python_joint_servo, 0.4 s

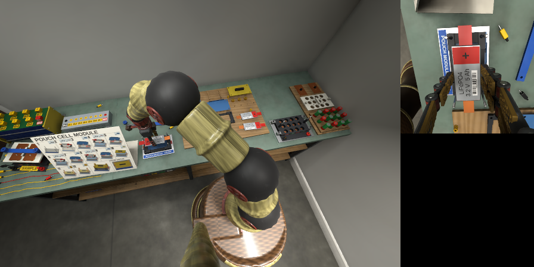R joints -46 25 31 86 0 37 129, 443 427 109, 0 0 -100, 99 12 0, 54. Torso joints 272. Camera 39 191 942, 45 -5 -89, -9 -100 0
arm.servo_j([-0.803, 0.443, 0.542, 1.505, -0.003, 0.647, 2.256])
arm.gripper.move(0.054)
torso.move(0.272)

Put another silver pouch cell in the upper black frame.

arm.servo_j([-0.801, 0.505, 0.572, 1.480, -0.004, 0.577, 2.255])
arm.gripper.move(0.050)
